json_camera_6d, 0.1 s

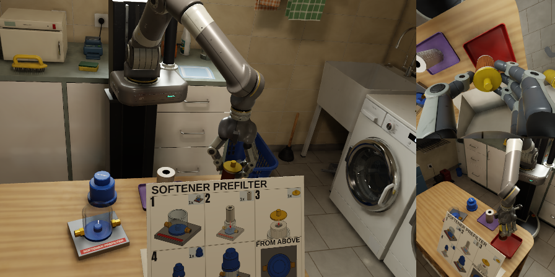R 72 88 1157, -11 87 49, 98 19 -11, 51, tips 0 -34 175, 30 26 177, 0 40 179, -30 27 177. Camera 814, 13 -86 -49
{"arm": {"position": [0.072, 0.088, 1.157], "rotation": [0.189, -0.466, 0.864, 0.976, 0.187, -0.113], "gripper": 0.051, "thumb": [0.000, -0.034, 0.175], "index": [0.030, 0.026, 0.177], "middle": [0.000, 0.040, 0.179], "ring": [-0.030, 0.027, 0.177]}}

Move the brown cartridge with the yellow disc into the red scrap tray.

{"arm": {"position": [0.095, 0.096, 1.175], "rotation": [0.190, -0.471, 0.862, 0.977, 0.178, -0.119], "gripper": 0.036, "thumb": [0.000, -0.019, 0.171], "index": [0.030, 0.025, 0.176], "middle": [0.000, 0.019, 0.174], "ring": [-0.030, 0.022, 0.175]}}
